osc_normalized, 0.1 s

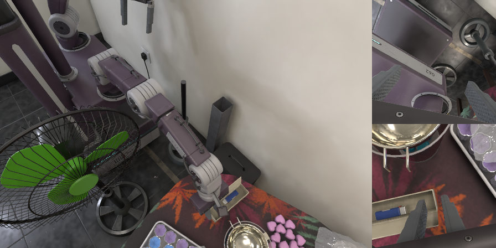R 51 -778 83, -1 -24 -97, -100 5 0, 26. L 264 -74 328, -32 -12 -94, 37 -93 0, 110. Camera -121 -847 869, 35 42 -84, 76 -65 0

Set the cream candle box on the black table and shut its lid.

[0.018, 0.028, 0.042, -0.021, -0.002, 0.007, 0.53, 0.000, 0.000, 0.000, 0.000, 0.000, 0.000, -0.99]
